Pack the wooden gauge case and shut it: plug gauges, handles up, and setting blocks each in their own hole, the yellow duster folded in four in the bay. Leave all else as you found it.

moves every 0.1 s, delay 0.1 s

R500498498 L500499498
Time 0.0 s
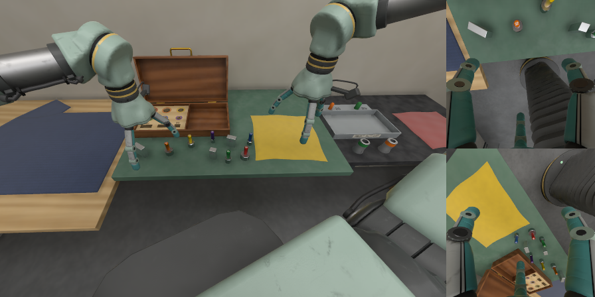C549 R559582350500600500409500458142t500418647i571541647m429541647e605497303 L449590335500600500591500542142t500582647i571459647m429459647e401531283 E475548

hold
R501498498
R503498498500501500500
R506497497
R509497496501502501500
R512497494501503501500
R515497493501504502500
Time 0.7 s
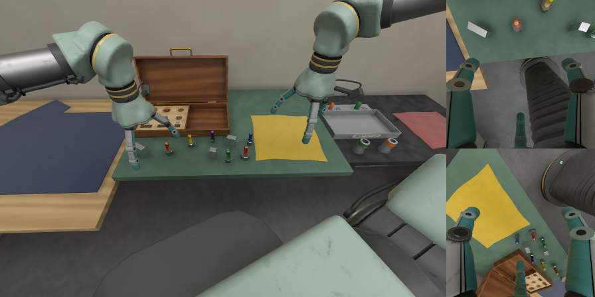C549 R561582349500600500409500459142t500418647i571541647m429541647e607497302 L450590335500600500591500542142t500582647i571459647m429459647e401531283 E475548

R517497492500504502500e516510490
R517497492500504502500e519513489
R518499490499504503500e520515489 L499499499
R518500489499504503500e520516487
R518502488499504504500e521519486
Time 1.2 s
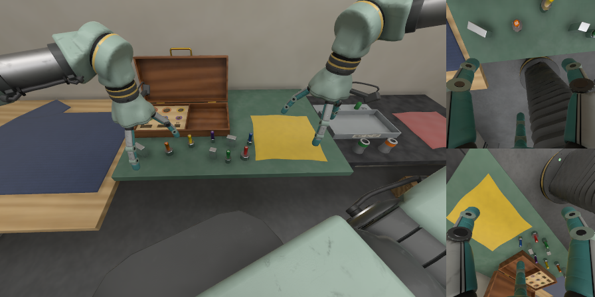C549 R568581347496600500407496465142t500418647i571541647m429541647e615502295 L449590335500600500591500542142t500582647i571459647m429459647e401531283 E475548

R516504487499503504500e521522487
R514506486499503505500e522525487
R511508486498502505500e521528490
R509510485498501506500e520531491
R505511486497500506500e518533494
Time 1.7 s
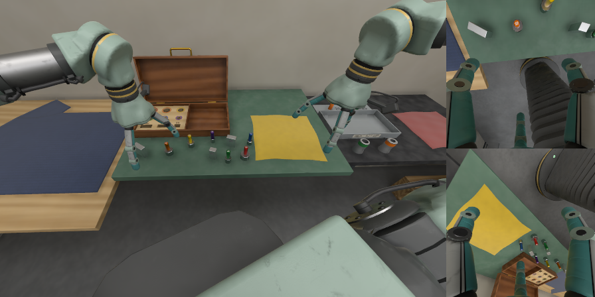C549 R575584342488599499405488470142t500418647i571541647m429541647e626512288 L449590335500600500591500542142t500582647i571459647m429459647e401531283 E475548

R501512486497499506500e517535496
R497513487497498506500e514538501
R494513488497497506500e512539503
R490513490498496506500e509538506
R487513491498494505500e506538510
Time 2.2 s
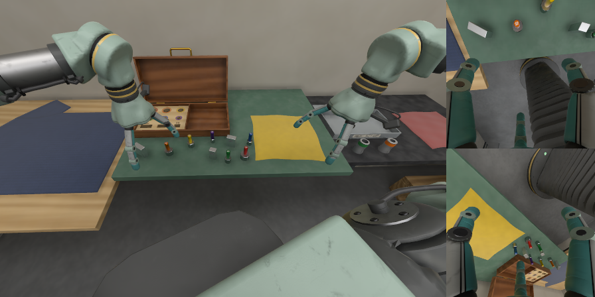C549 R575590336478597494408477469142t500418647i571541647m429541647e633527285 L449590335500600500591500542142t500582647i571459647m429459647e401531283 E475548

R483511492498493505500e503538514
R481510493498491504500e499537519
R478507495499490504500e496534522
R477505496500489503500e493529524
R476503497500489502500e492524526
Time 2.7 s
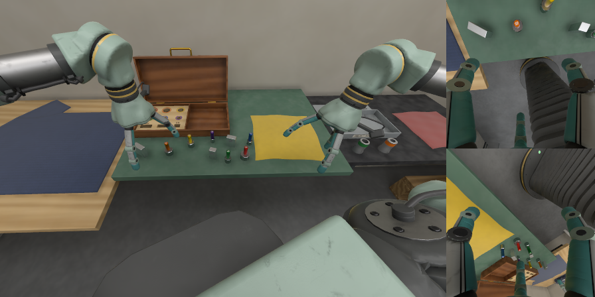C549 R567595333471595489414469459142t500418647i571541647m429541647e634543290 L449590335500600500591500542142t500582647i571459647m429459647e401531283 E475548

R476501497501489500500e488519527
R476498498502488499500
R477496499503488498500
R478494499503488498500e484507528 Le502502501
R480492500503489497500e482502527
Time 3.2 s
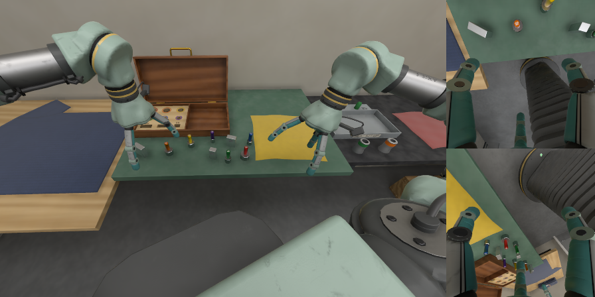C549 R557596333473595485423470444142t500418647i571541647m429541647e630551302 L449590335500600500591500542142t500582647i571459647m429459647e401531283 E475548

R481490500504489496500e482496526 Le501501501
R483489500505489495500e480493525
R486489500505490494500e484491521
R488488501505491494500e482489521
R490488501505492494500e484487518
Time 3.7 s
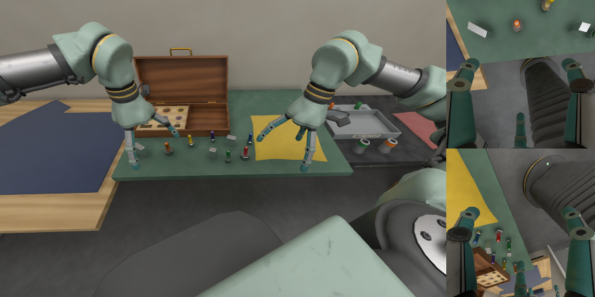C549 R550592333482598487432478430142t500418647i571541647m429541647e623550312 L449590335500600500591500542142t500582647i571459647m429459647e401531283 E475548

R491488501505493494500e485486516
R493488501505494494500e487484513
R495488501505495494500e488484511
R496489501505496495500
R497490500504496495500
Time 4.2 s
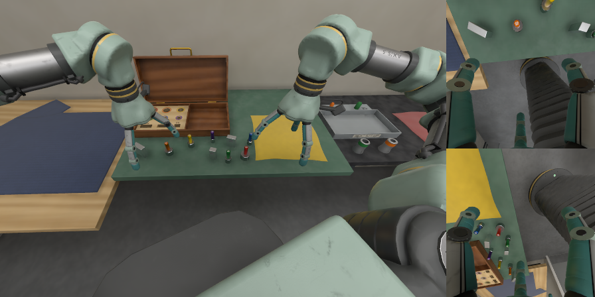C549 R546588335492600494439490422142t500418647i571541647m429541647e617543319 L449590335500600500591500542142t500582647i571459647m429459647e401531283 E475548

R497491500504497496500
R498492500503497496500e493488505
R498493500503498497500e494490504
Re495494503
R499496499
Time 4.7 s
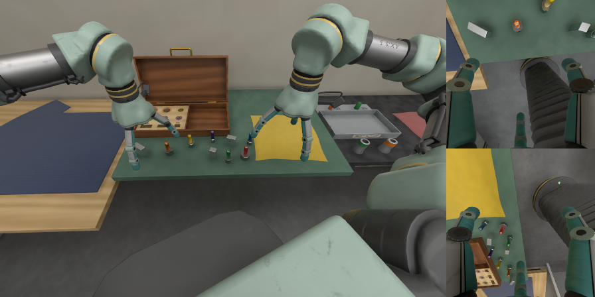C549 R546584336499600499442499418142t500418647i571541647m429541647e613539321 L449590335500600500591500542142t500582647i571459647m429459647e401531283 E475548

hold
hold
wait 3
R499498497
hold
hold
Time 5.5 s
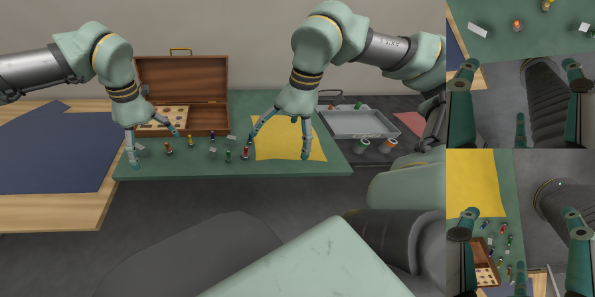C549 R546584336500600500443499418142t500418647i571541647m429541647e613538321 L449590335500600500591500542142t500582647i571459647m429459647e401531283 E475548

hold
B500500499
B503500493
R500498498 B509499481
B515499467
B521498454
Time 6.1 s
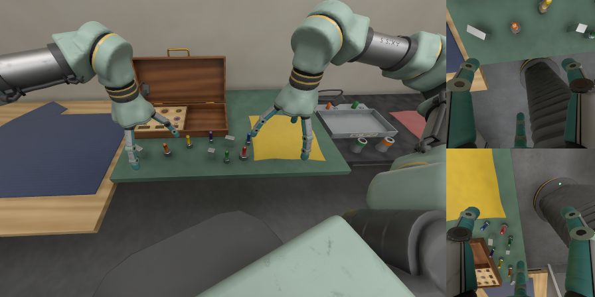C549 R545583336500600500443500418142t500418647i571541647m429541647e613538322 L449590335500600500591500543142t500582647i571459647m429459647e401531284 E475548

B526497442
B530496433
B533496427
B535495423
B535495422
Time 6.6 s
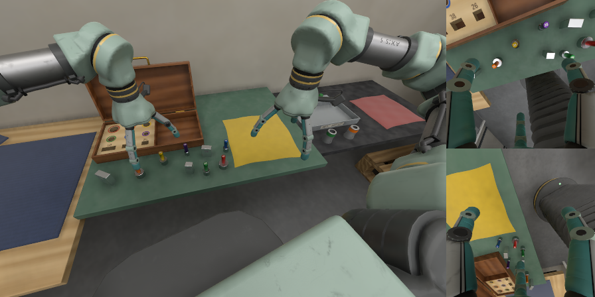C549 R546583336500600500443499418142t500418647i571541647m429541647e613538321 L450590335500600500591500542142t500582647i571459647m429459647e402531283 E475548

L500498498 B534495424
B532496428
B529496435
B524497445
R499498497 B519498457
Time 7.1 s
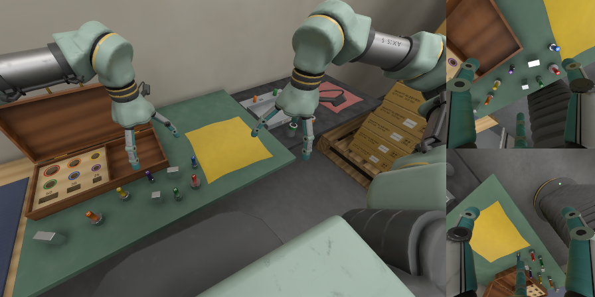C549 R546583335500600500443499418142t500418647i571541647m429541647e613538320 L450590334500600500591500542142t500582647i571459647m429459647e402530282 E475548

B513499470
B507500484
hold
hold
hold
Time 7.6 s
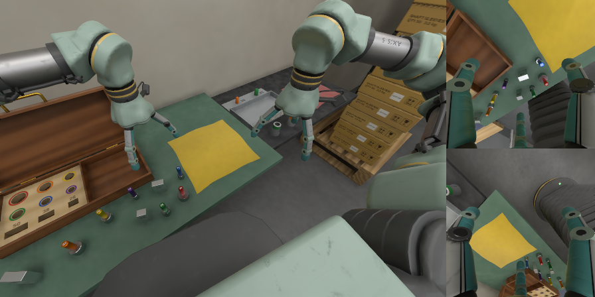C549 R545583335499600500443499418142t500418647i571541647m429541647e613538320 L449590334500600500591500542142t500582647i571459647m429459647e401530282 E475548

hold
hold
hold
hold
hold
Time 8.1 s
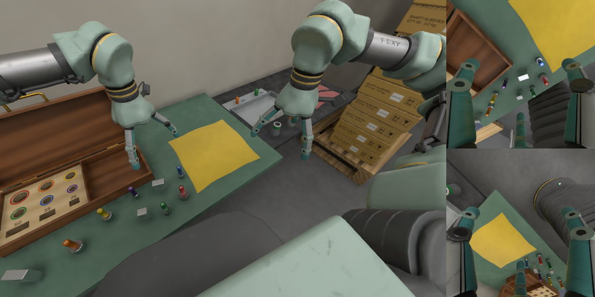C549 R545583335500600500443499418142t500418647i571541647m429541647e613538321 L449590335500600500591500542142t500582647i571459647m429459647e401531283 E475548

E503500
E521500
E552500
E586499
E612499
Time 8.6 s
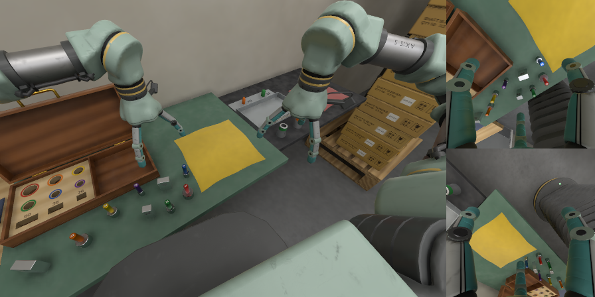C549 R553583332500600500437500422142t500418647i571541647m429541647e619538313 L457590338500600500593500536142t500582647i571459647m429459647e405531290 E479548

E620499
E609500
E579500
hold
L499499499
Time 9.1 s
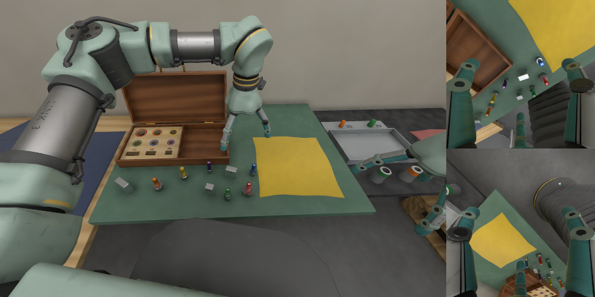C548 R599583291499600500405499467142t500418647i571541647m429541647e646538240 L521590346500600500598500481142t500582647i571459647m429459647e452531333 E511548

hold
hold
hold
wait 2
L495501498500495500500t500492500i493504500m507504500
L492505497500489500500t500488500i489506500m511506500
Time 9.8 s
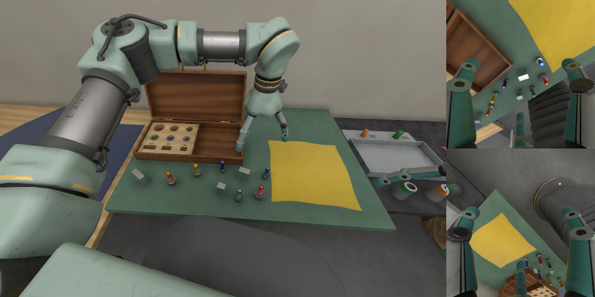C548 R603583284499600500403499474142t500418647i571541647m429541647e646538230 L529590345500600500597500475142t500582647i571459647m429459647e459531336 E515548

L486509496500481500500t500489500i490506500m510506500
L483512495500476500500t500491500i491505500m509505500
L480514494500472500500t500494500i490506500m510506500
L479515493500471500500t500495500i490506500m510506500
L478516494500470500500t500495500i491505500m509505500
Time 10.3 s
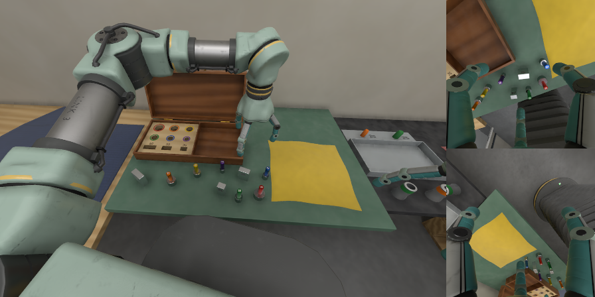C548 R603583284499600500403499474142t500418647i571541647m429541647e646538230 L523595343500600500600500503115t500566647i556468647m444468647e453535337 E515548

L479516494500470500500t500493500i490506500m510506500
L479517494500469500500t500492500i490506500m510506500
L479519494500470500500t500492500i490506500m510506500
L480521494500471500500t500492500i490506500m510506500
L482524494500473500500t500491500i489506500m511506500
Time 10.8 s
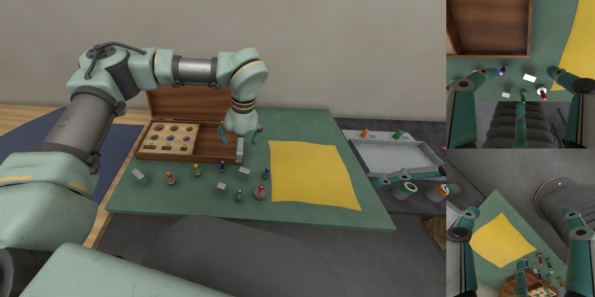C548 R603583284499600500403499474142t500418647i571541647m429541647e646538230 L514603341500600500587500548085t500556647i541476647m459476647e444543338 E515548

L486523495500480500500t500491500i489506500m511506500
L491521497500488500500t500489500i489506500m511506500
L495513498500495500500t500488500i490506500m510506500
Lt500488500i495503500m505503500
Lt500487500i496502500m504502500
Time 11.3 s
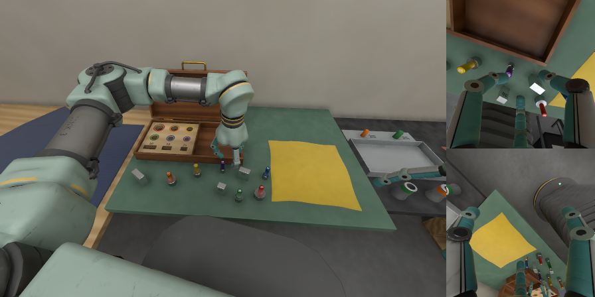C548 R603583284499600500403499474142t500418647i571541647m429541647e646538230 L509613339500600500570500571052t500541647i526485647m474485647e439551338 E515548

L499499499t500496499i495503498m505503498
Lt500488496i483510493m517510493
Lt500497499i497502499m503502499
Lt500488497i489506495m511506495
L498498499t500500502i509495503m491495503
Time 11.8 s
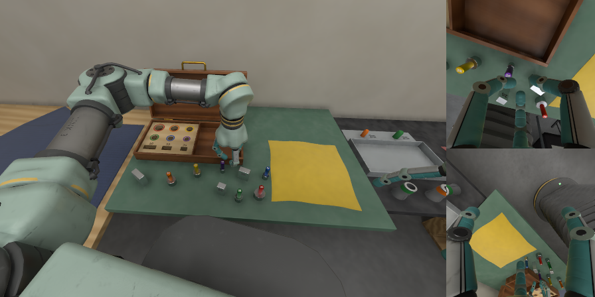C548 R603583284499600500403499474142t500418647i571541647m429541647e646538230 L509613339500600500570500571022t500526645i514492643m486492643e439551338 E515548

Lt500501502
hold
hold
hold
L497499499501495500500
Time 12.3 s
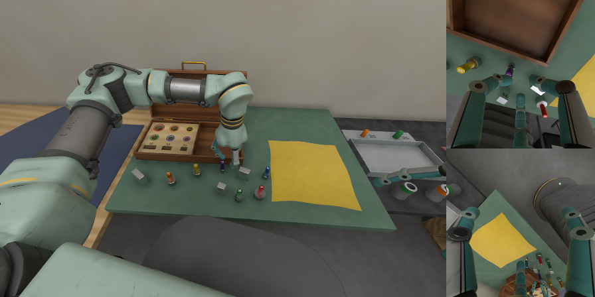C548 R603583284499600500403499474142t500418647i571541647m429541647e646538230 L509613339500600500570500571034t500525647i522487646m478487646e439551338 E515548

L495499499501489500500
L493499500500481500500
L491499500500475500500
Re500500502 L490499500500472500500e492512499
L489499500500471500500
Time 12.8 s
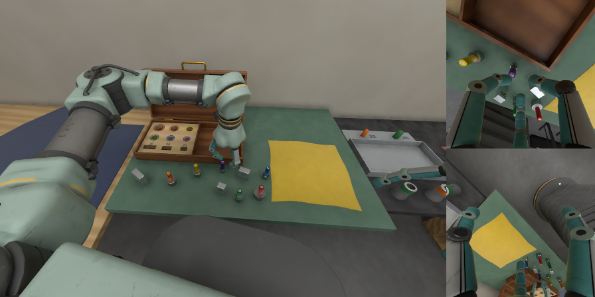C548 R603583284499600500403499474142t500418647i571541647m429541647e646538230 L507613340500600500555500583035t500526647i522487646m478487646e437552338 E515548

L489499499500471500500
L490499500500473500500
L492499499500478499500
L494499500500485500500
L496500499500492500500
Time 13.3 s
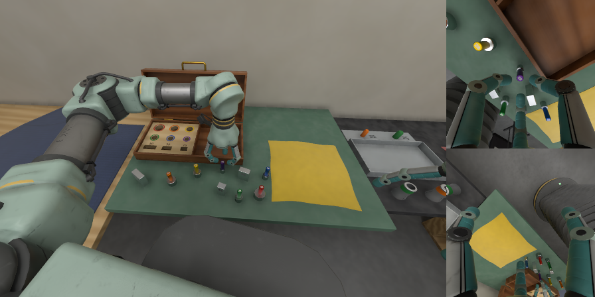C548 R603584284499600500403499474142t500418647i571541647m429541647e646538230 L503613340500600500516500599035t500526647i522487646m478487646e433557337 E515548

hold
L499499499
hold
hold
L500508499
L500517500
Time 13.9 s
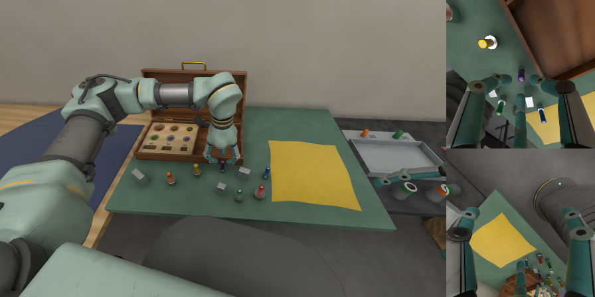C548 R603584284499600500403499474142t500418647i571541647m429541647e646539230 L503613340500600500508500600035t500526647i522487646m478487646e432557337 E515548

L500523500
L500520500
L500513499
hold
hold
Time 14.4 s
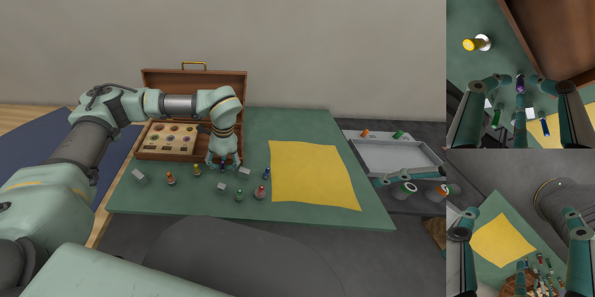C548 R603584284499600500403499474142t500418647i571541647m429541647e646538230 L503621340500600500509500600035t500526647i522487646m478487646e433562337 E515548

L499499499
hold
Lt500495500i497502501m503502501
Lt500494500
L499500499t500494500i496502500m504502500
Lt500494500i495503500m505503500
Lt500494500i495503500m505503500
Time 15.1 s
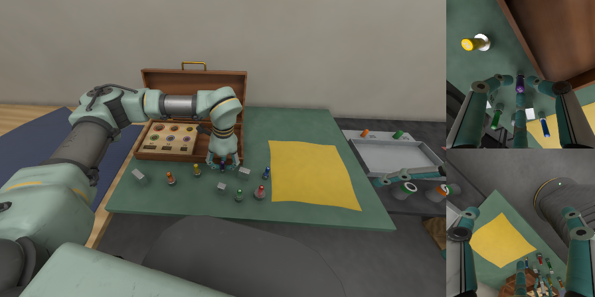C548 R603584284499600500403499474142t500418647i571541647m429541647e646538230 L503622340500600500509500600028t500520647i520489647m480489647e433563337 E515548

Lt500494500i495503500m505503500
Lt500494500i495503500m505503500
Lt500494500i495503500m505503500
Lt500500499i499501499m505503499
Lm506503499
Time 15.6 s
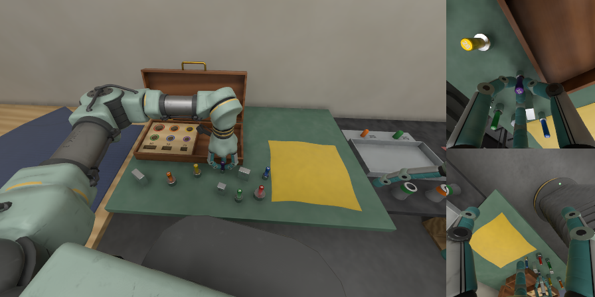C548 R603584284499600500403499474142t500418647i571541647m429541647e646538230 L503622340500600500509500600013t500512647i514492648m487493647e433563337 E515548

Lt500494497i492505496m506503497
Lt500484493i482510490m514508491
Lt500480490i475513485m519511486
Li476514485
L499497499t500483491i477515485m519511487
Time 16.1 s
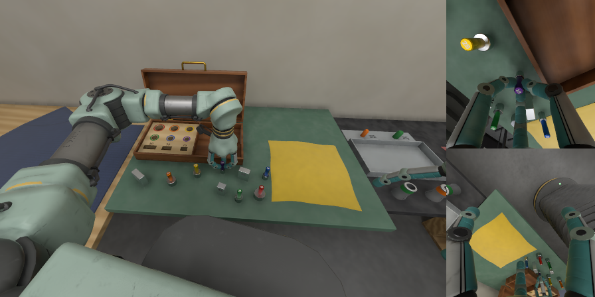C548 R603584284499600500403499474142t500418647i571541647m429541647e646538230 L503622340500600500509500600008t500510646i513491647m490495646e433563337 E515548

L499488499
L498476500
L497460501500499500500
L494451505500497500500
L485452516500491500500t500482490i476516484m521511486
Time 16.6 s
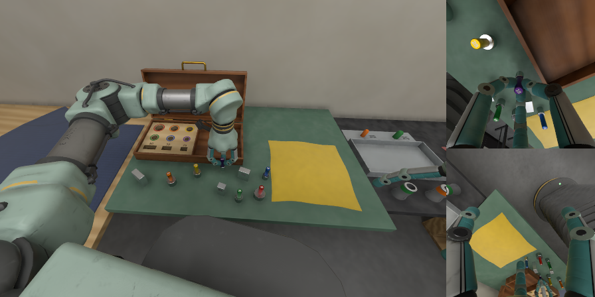C548 R603584284499600500403499474142t500418647i571541647m429541647e646538230 L503615340500600500508500600008t500510646i513492647m490495646e433559337 E515548

L475462528500485500500t500480488i474517481m523512483
L465477539500480500500t500478486i471519478m525514480
L460490545500478500500t500477486i470520477m527515479
L458497547500476500500
L459499547500476500500m526514480
